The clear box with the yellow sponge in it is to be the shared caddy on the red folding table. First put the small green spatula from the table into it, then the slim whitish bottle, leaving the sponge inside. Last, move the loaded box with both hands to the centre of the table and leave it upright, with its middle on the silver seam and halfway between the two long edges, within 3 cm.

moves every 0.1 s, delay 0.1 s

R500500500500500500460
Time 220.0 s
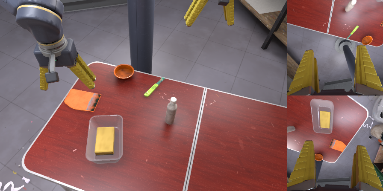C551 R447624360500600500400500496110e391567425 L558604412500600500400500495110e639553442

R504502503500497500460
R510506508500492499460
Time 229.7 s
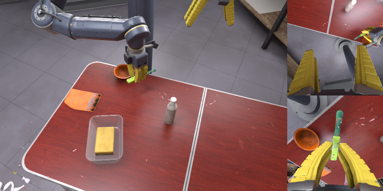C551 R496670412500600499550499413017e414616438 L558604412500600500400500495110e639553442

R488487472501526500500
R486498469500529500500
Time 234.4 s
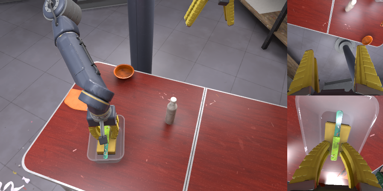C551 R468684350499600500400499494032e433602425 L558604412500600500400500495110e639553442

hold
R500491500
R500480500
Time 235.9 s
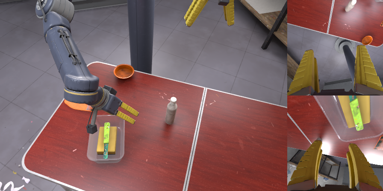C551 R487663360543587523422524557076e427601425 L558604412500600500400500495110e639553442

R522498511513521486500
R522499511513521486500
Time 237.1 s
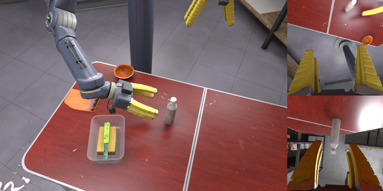C551 R514663370590543499501500600076e420627446 L558604412500600500400500495110e639553442

hold
hold
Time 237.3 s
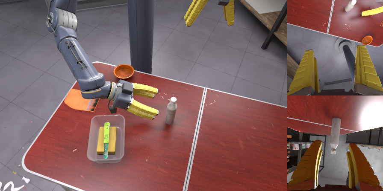C551 R514663370591542498502500600076e420628446 L558604412500600500400500495110e639553442

R508506501
R517512500
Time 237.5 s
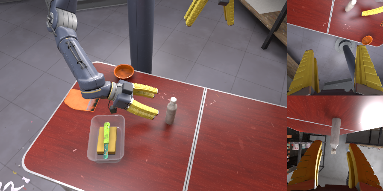C551 R514663370591542498502500600076e420628447 L558604412500600500400500495110e639553442

R525517500
R528520499500500500484
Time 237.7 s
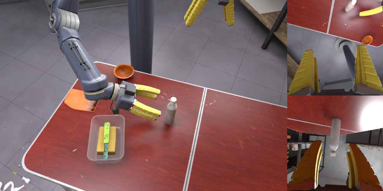C551 R518666370591542498502500600076e424629446 L558604412500600500400500495110e639553442

R529520500
R526516499
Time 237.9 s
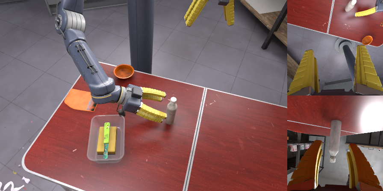C551 R524670370591542499502500600076e430629446 L558604412500600500400500495110e639553442

R520512499
R514508500
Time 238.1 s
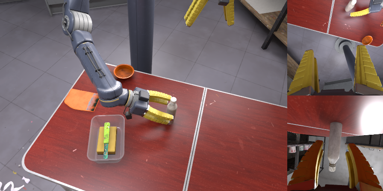C551 R530674370591541499502500600064e437629445 L558604412500600500400500495110e639553442

R507504500
R502501500
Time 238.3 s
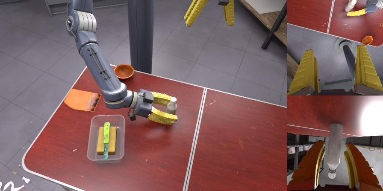C551 R533675370591542499502500600060e441629444 L558604412500600500400500495110e639553442

hold
hold
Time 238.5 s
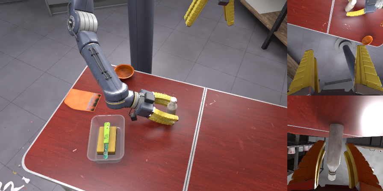C551 R533676370591542498502500600060e441629444 L558604412500600500400500495110e639553442

R500500500500500501460
R500500500500500500460
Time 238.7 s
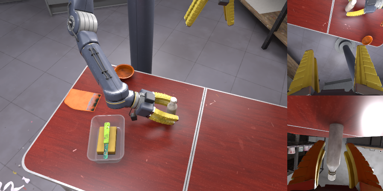C551 R534676370591542498502500600060e441629444 L558604412500600500400500495110e639553442

R500500500500500500460
hold
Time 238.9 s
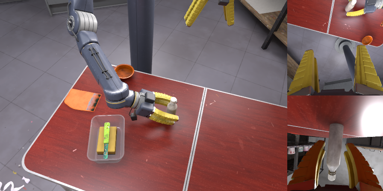C551 R534676370591542498502500600060e441628444 L558604412500600500400500495110e639553442

R500500500500500500460
R500500500500500500460
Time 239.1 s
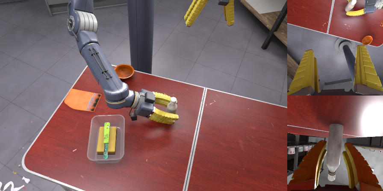C551 R534676370591542498502500600045e441629444 L558604412500600500400500495110e639553442

R500500500500500500490
R500501500500500500490
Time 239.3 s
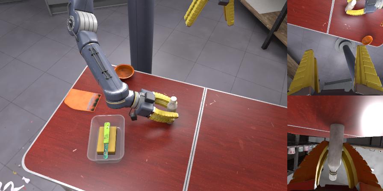C551 R533676370591542498502500600034e441629444 L558604412500600500400500495110e639553442

R500501500500500500490
R500501500500500500490
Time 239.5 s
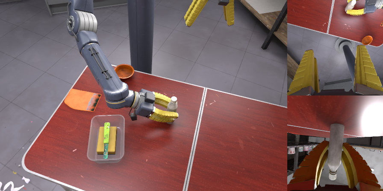C551 R533676370591542498502500600033e441629444 L558604412500600500400500495110e639553442

hold
hold
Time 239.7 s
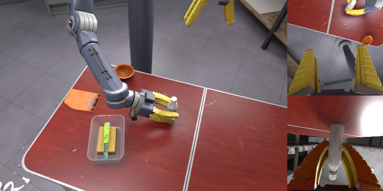C551 R533676370591542498502500600033e441629444 L558604412500600500400500495110e639553442

hold
hold
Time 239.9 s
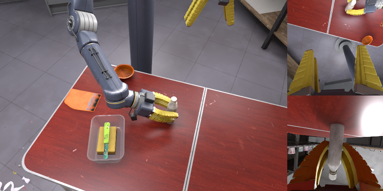C551 R533676370591542498502500600033e441628444 L558604412500600500400500495110e639553442

R500491500
R498481499499499501500
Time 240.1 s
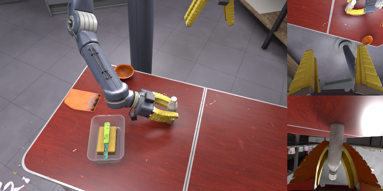C551 R533675370591542498502500600033e441628444 L558604412500600500400500495110e639553442

R491472496495495505500
R483468493491490509500
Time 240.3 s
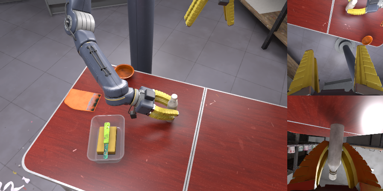C551 R533670369590544499501501600033e438628444 L558604412500600500400500495110e639553442

R476469489487486513500
R472474487484483515500
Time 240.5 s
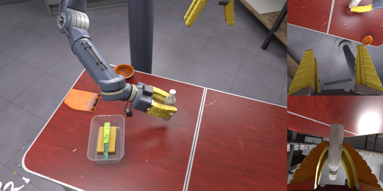C551 R529663368586551502492509599033e434624441 L558604412500600500400500495110e639553442

R470480487484482516500
R470484487484482517500
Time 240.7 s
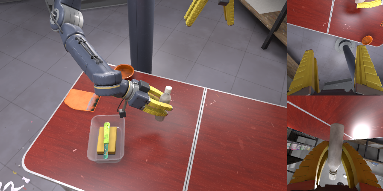C551 R522658365579561505478520595033e430618436 L558604412500600500400500495110e639553442

R470490486484483517500
R470495486483483517500
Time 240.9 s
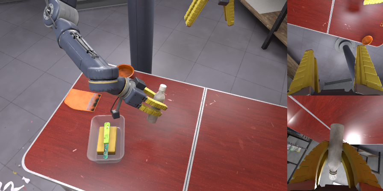C551 R516655362570571507463528589033e428612431 L558604412500600500400500495110e639553442

R470500486483483517500
R470503486484483517500
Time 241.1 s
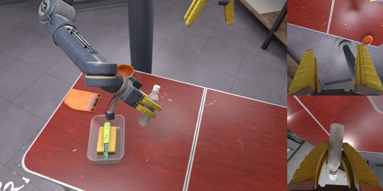C551 R509655359560580505449533579033e426606428 L558604412500600500400500495110e639553442

R470506486484483517500
R470508487483483517500
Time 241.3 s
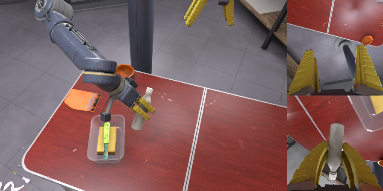C551 R503656356549587502435535568033e425603426 L558604412500600500400500495110e639553442

R471509486483483517500
R471510486484483517500
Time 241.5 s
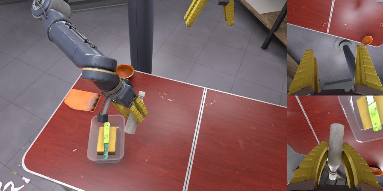C551 R496658353538593496423534554033e424601425 L558604412500600500400500495110e639553442

R470509486484484517500
R470508486483484516500
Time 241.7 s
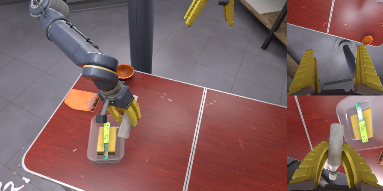C551 R490660350527596489413529539033e423600425 L558604412500600500400500495110e639553442

R471509486483483516500
R471509486484484516500
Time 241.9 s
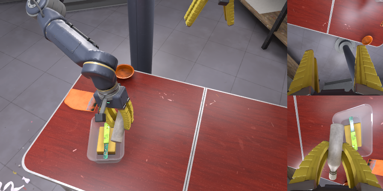C551 R483662347517596480406522525033e420600426 L558604412500600500400500495110e639553442

R474508488485485514500
R477507490487487512500
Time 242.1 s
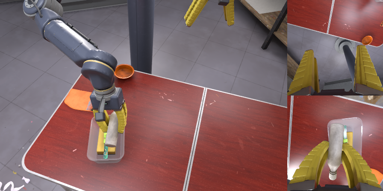C551 R477664344509595470401512511033e417601427 L558604412500600500400500495110e639553442

R484505492490491509500
R489504494493494507500
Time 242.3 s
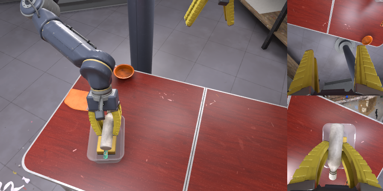C551 R472665342504592462400505501033e413601428 L558604412500600500400500495110e639553442

R494502497496497504500
R498501500499499501500
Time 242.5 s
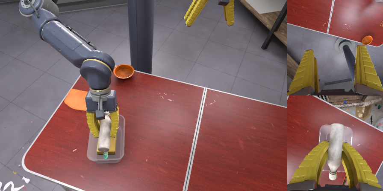C551 R470666341501591458400500497033e412602429 L558604412500600500400500495110e639553442

hold
hold
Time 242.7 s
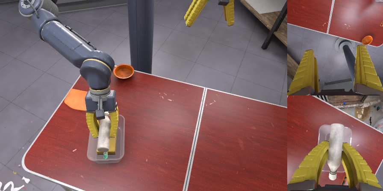C551 R470666341501591458400500497033e412602429 L558604412500600500400500495110e639553442

R500507500
R500515500
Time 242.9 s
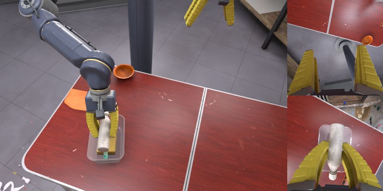C551 R470666341501591458400500497033e412602429 L558604412500600500400500495110e639553442

R501522501
R501523501
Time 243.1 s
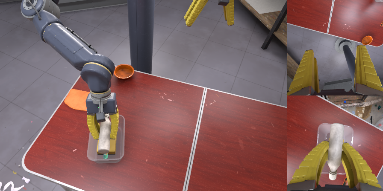C551 R470670341501591458400500497033e413604429 L558604412500600500400500495110e639553442

R500520501
R499515500
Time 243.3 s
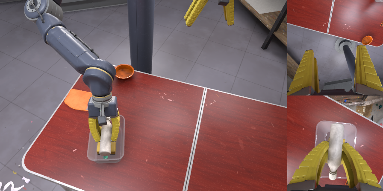C551 R471675341501591458400500497033e414606430 L558604412500600500400500495110e639553442

R499511500
R501509500
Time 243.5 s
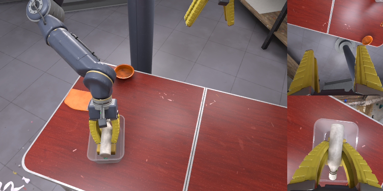C551 R470678341501591458400500497033e415607431 L558604412500600500400500495110e639553442

R500506500
hold
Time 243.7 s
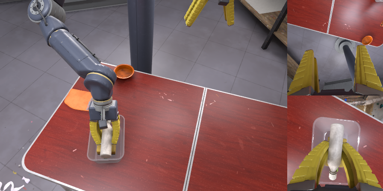C551 R470680341501591458400500497033e416608431 L558604412500600500400500495110e639553442

hold
hold
